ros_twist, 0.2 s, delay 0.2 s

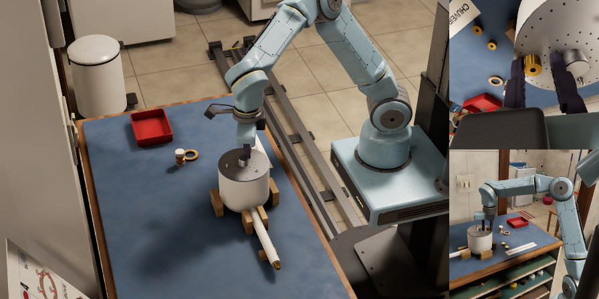R 522 171 1037, 0 0 -100, 33 94 0, 27. Camera 911 1550 2172, -18 -76 -62, -97 26 -3

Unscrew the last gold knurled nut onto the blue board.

twist: {linear: {x: -0.019, y: 0.020, z: -0.002}, angular: {x: 0.00, y: 0.02, z: -1.94}}
gripper: {position: 0.027}
